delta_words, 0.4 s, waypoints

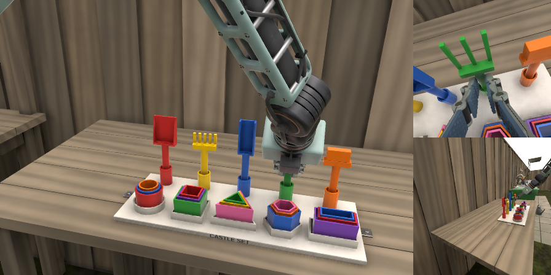R 171 344 655, 17 71 69, 97 1 -25, 15. Base. Camera 1202, 0 39 92, 100 -1 0

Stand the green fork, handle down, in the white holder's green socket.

R down 6 cw 1 open 17 B500500500
